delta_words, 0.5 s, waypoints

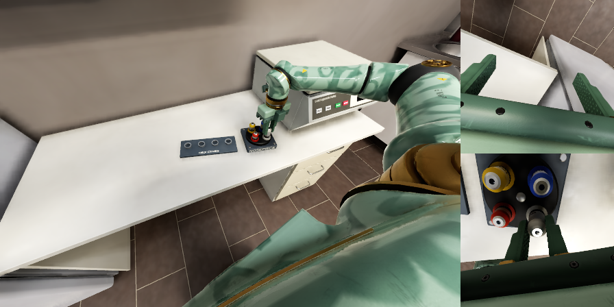R 154 429 455, 1 100 0, 88 -1 48, 23. L -498 257 -60, 0 100 0, -83 0 -56, 110. Base. Head -34 52. Camera 1261, 0 79 62, 100 0 0

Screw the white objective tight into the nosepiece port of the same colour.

R down 1 near 1 cw 18 close 5 L away 1 B500500500
